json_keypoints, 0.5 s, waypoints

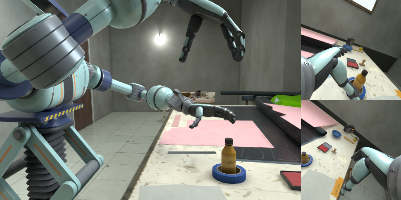R 588 -215 409, 0 0 -100, 100 0 0, 96, tips 15 -12 123, 21 106 124, 4 106 125, -13 107 122. L 627 151 164, 30 -80 -52, -95 -24 -18, 96, tips 15 36 106, 21 -130 107, 3 -130 109, -12 -131 104. Camera 558 -778 391, -18 97 -14, 98 18 -3
{"right": {"points": [588.6, -214.5, 528.9, 530.3, -214.7, 409.1, 646.3, -215.0, 408.8], "thumb": [14.9, -12.0, 123.1], "index": [21.1, 105.6, 124.2], "middle": [3.9, 106.3, 125.3], "ring": [-12.6, 106.7, 121.6]}, "left": {"points": [590.7, 246.4, 226.3, 571.5, 136.4, 153.5, 682.1, 164.7, 174.1], "thumb": [15.1, 36.3, 106.1], "index": [21.2, -130.1, 106.7], "middle": [3.5, -130.0, 108.6], "ring": [-12.4, -130.6, 104.5]}}

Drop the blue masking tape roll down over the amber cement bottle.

{"done": true}
